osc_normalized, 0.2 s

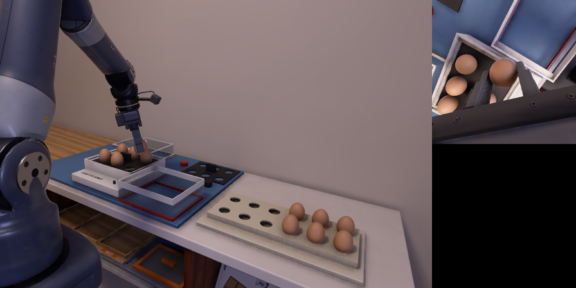R 486 114 150, 15 -16 -98, -70 -72 1, 40. Base. Camera -139 -481 426, 85 44 -29, 48 -88 6

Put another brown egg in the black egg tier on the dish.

[-0.032, 0.186, -0.057, 0.000, 0.000, 0.000, 0.38, 0.000, 0.000, 0.000]
